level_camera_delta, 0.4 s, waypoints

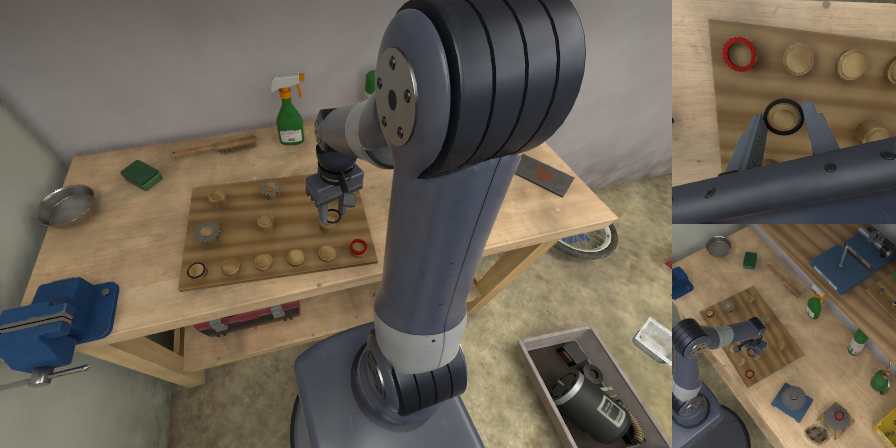R -7 552 415, -5 100 -4, -85 -7 -53, 39. Camera 668, 0 82 57, 100 0 0

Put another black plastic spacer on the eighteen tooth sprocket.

R639484550502527496495
